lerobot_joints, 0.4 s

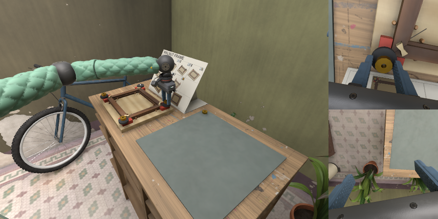R joints 125 61 -92 99 -67 115 -137, 677 -419 482, 0 0 -100, 0 100 0, 110. L joints 85 36 -83 87 -95 93 -147, 884 166 74, 0 0 -100, 30 95 0, 38. Torso joints 614. Base. Camera 284 -330 519, 64 55 -54, 64 -77 -3
{"right_j1.pos": 125.5, "right_j2.pos": 60.8, "right_j3.pos": -92.4, "right_j4.pos": 98.9, "right_j5.pos": -67.4, "right_j6.pos": 114.7, "right_j7.pos": -137.2, "right_grip.pos": 100, "left_j1.pos": 84.6, "left_j2.pos": 36.0, "left_j3.pos": -83.3, "left_j4.pos": 87.1, "left_j5.pos": -95.0, "left_j6.pos": 92.8, "left_j7.pos": -146.9, "left_grip.pos": 34, "t1.pos": 613.6, "forward.pos": 0.0, "left.pos": 0.0, "turn_left.pos": 0.0}

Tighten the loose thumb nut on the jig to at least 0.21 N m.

{"right_j1.pos": 125.5, "right_j2.pos": 60.6, "right_j3.pos": -92.4, "right_j4.pos": 98.8, "right_j5.pos": -67.4, "right_j6.pos": 114.8, "right_j7.pos": -137.2, "right_grip.pos": 100, "left_j1.pos": 84.5, "left_j2.pos": 35.9, "left_j3.pos": -83.0, "left_j4.pos": 86.9, "left_j5.pos": -95.1, "left_j6.pos": 93.3, "left_j7.pos": -97.6, "left_grip.pos": 34, "t1.pos": 612.0, "forward.pos": 0.0, "left.pos": 0.0, "turn_left.pos": 0.0}
